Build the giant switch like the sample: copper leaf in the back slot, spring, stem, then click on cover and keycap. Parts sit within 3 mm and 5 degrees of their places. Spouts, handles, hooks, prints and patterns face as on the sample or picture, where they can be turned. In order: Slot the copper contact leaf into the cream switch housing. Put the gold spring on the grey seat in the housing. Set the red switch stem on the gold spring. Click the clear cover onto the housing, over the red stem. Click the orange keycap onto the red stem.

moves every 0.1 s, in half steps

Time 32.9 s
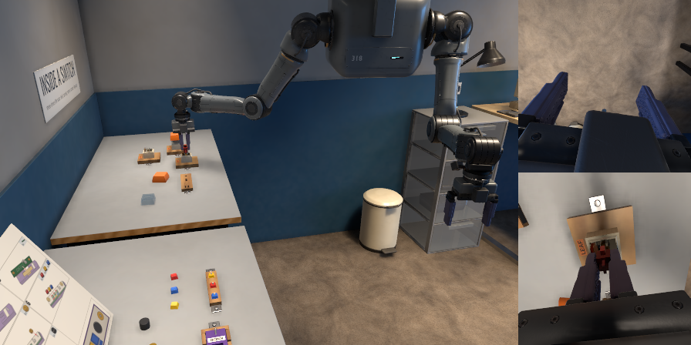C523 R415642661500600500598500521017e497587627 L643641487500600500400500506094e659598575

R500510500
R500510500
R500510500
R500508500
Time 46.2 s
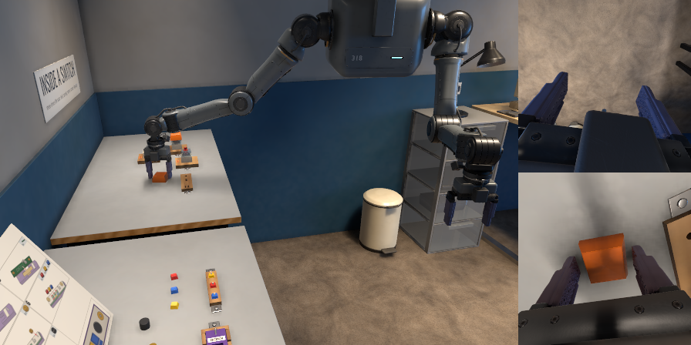C523 R395658617500600500600500494070e482578614 L643641487500600500400500506094e659598575

R500510500
R500504500
R500502500
hold
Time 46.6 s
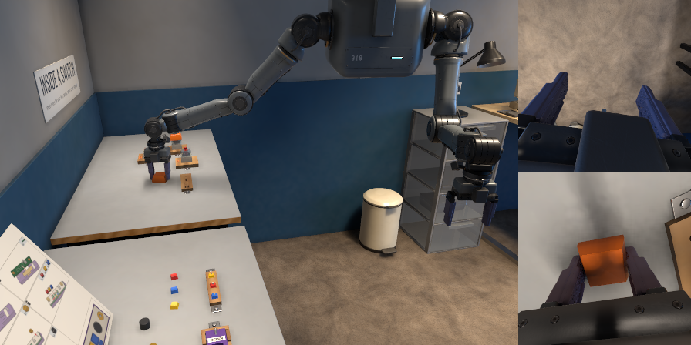C523 R395659617500600500600500494054e481578614 L643641487500600500400500506094e659598575

hold
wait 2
R500490500
R501476503
R505458510500496500500
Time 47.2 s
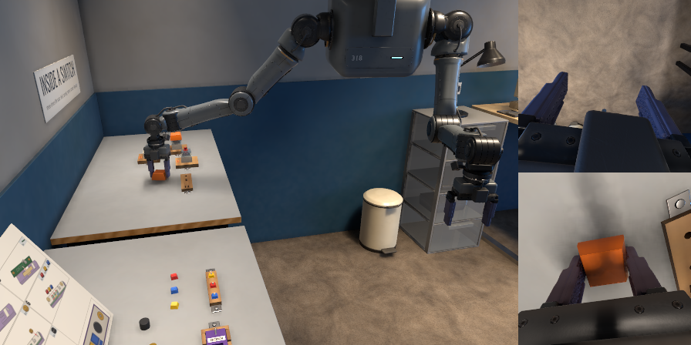C523 R396655617500600500600500495054e482579614 L643641487500600500400500506094e659598575

R510444523500492500500
R519438544500492500500
R529442563500490500500
R535452576500488500500
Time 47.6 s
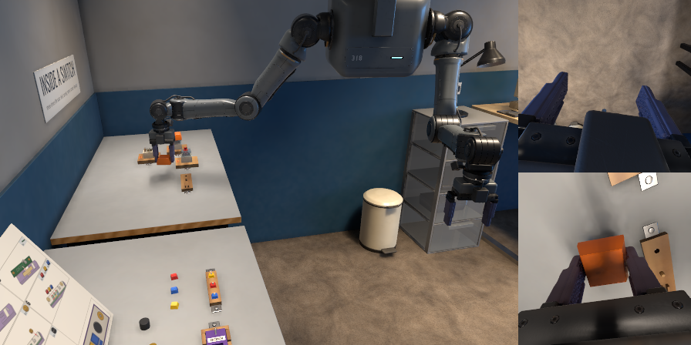C523 R400642628499600500600501502054e489584616 L643641487500600500400500506094e659598575

R537460581501488498500
R537468583501488498500
R536474585500488500500
R537480587500488500500
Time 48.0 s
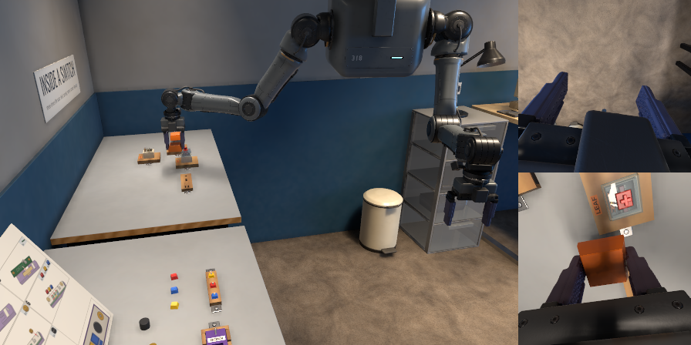C523 R409635647499600500599501512054e493586620 L643641487500600500400500506094e658598575

R538488585501488498500
R531502570501488498500
R522512549502490501500
R511520526502494501500e515508512
